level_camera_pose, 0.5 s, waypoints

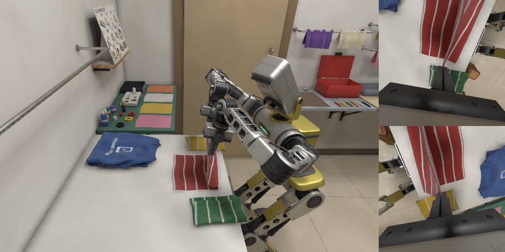R 97 568 1018, -22 98 -1, -97 -22 -4, 2. L 101 567 822, -22 98 -1, 97 22 3, 2. Base. Camera 1526, 1 48 88, 100 -2 0
R524642504478598499403478496002 L525642456478598499597522503002 B500500500

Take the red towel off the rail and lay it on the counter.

R497668504496600500400496496000 L498668456496600500600504503000
